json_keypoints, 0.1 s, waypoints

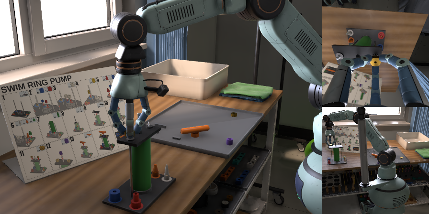R 468 346 205, 1 1 -100, 60 80 1, 21, tips 0 -18 146, 16 10 146, -16 10 146. Base. Camera 119 1156 565, 30 -90 -32, -95 -31 0
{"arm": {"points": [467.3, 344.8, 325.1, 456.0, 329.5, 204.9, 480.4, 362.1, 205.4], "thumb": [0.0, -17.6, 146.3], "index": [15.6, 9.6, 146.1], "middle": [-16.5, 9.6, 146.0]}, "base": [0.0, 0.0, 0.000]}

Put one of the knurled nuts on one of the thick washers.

{"arm": {"points": [467.3, 344.9, 320.2, 460.3, 335.3, 200.1, 476.0, 356.3, 200.4], "thumb": [0.0, -10.4, 143.3], "index": [4.9, 4.4, 141.2], "middle": [-5.9, 3.4, 141.1]}, "base": [0.1, -0.2, 0.000]}
